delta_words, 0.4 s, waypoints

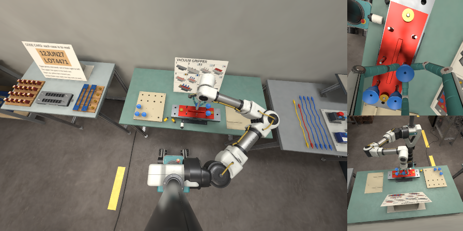R 182 811 397, 1 100 1, 32 -2 95, 27, tips 0 -19 197, 16 10 198, -18 11 198. Base. Camera 956, 0 93 36, 100 0 0

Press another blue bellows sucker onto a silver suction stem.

R up 4 tipaway 0 close 4t500528490i463478482m538478482 B500500500
